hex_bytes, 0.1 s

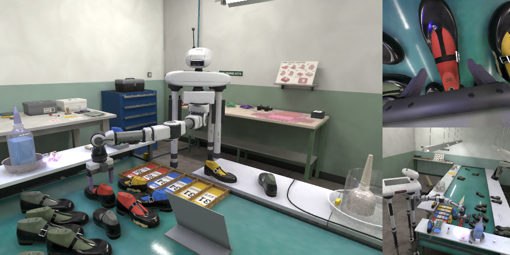R -412 541 1037, 0 100 0, 66 0 75, 88. Base. Camera 1326, 0 24 97, 100 -2 0

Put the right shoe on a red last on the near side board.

7FF7FF87080080080032C800800800
